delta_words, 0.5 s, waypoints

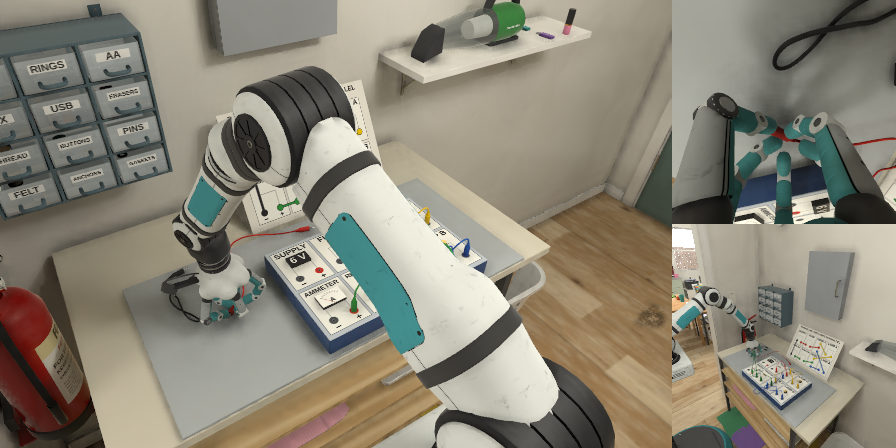R -201 781 683, 10 98 14, 56 -17 81, 36, tips 0 -26 133, 12 -2 140, 15 21 133, -15 21 132, -10 -1 140. Base. Camera 811, 1 63 77, 100 -1 0

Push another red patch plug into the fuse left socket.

R down 3 near 2 tipaway 0 open 1t500501500i490502494m500500500r500501500l510500494 B500500500
